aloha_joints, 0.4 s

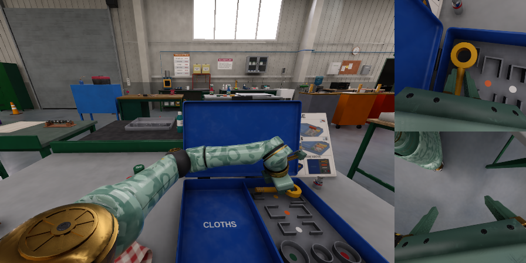R joints 112 77 -69 130 -125 139 -97, 390 -328 148, 1 0 -100, 98 18 1, 110. L joints 91 44 -67 94 -152 98 -20, 678 252 55, 50 -1 -87, -51 -81 -29, 17. Torso joints 178. Base. Head 56 20. Camera 195 78 430, 52 78 -35, 83 -56 0
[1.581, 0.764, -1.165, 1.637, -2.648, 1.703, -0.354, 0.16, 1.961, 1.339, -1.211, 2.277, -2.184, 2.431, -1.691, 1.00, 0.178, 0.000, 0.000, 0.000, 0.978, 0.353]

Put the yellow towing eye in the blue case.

[1.705, 0.756, -1.368, 1.677, -2.701, 1.730, -0.268, 0.00, 1.961, 1.339, -1.211, 2.278, -2.184, 2.432, -1.691, 1.00, 0.178, 0.000, 0.000, 0.000, 0.977, 0.353]
